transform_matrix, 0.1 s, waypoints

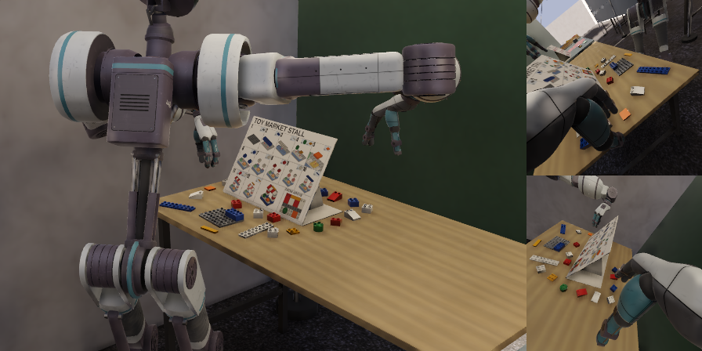R 424 -593 273, -10 8 -99, 78 63 -3, 119, tips 21 -14 152, 30 130 154, 6 130 155. L 738 47 94, -1 0 -100, 78 62 -1, 46, tips 21 -25 154, 30 -91 155, 6 -91 155. Base. Camera -1552 -538 826, 94 15 -32, 16 -99 0
right matrix: -0.619 0.779 -0.100 0.424 0.776 0.626 0.080 -0.593 0.125 -0.028 -0.992 0.273; gripper: 0.119; thumb: 0.021 -0.014 0.152; index: 0.030 0.130 0.154; middle: 0.006 0.130 0.155
left matrix: -0.620 0.784 -0.015 0.738 0.785 0.620 -0.004 0.047 0.006 -0.014 -1.000 0.094; gripper: 0.046; thumb: 0.021 -0.025 0.154; index: 0.030 -0.091 0.155; middle: 0.006 -0.091 0.155
base: 0.000 0.000 0.000

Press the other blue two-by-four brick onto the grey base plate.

right matrix: -0.617 0.781 -0.098 0.424 0.777 0.624 0.081 -0.594 0.125 -0.026 -0.992 0.272
left matrix: -0.620 0.784 -0.003 0.795 0.784 0.620 -0.001 -0.041 0.001 -0.003 -1.000 0.073; thumb: 0.021 -0.025 0.153
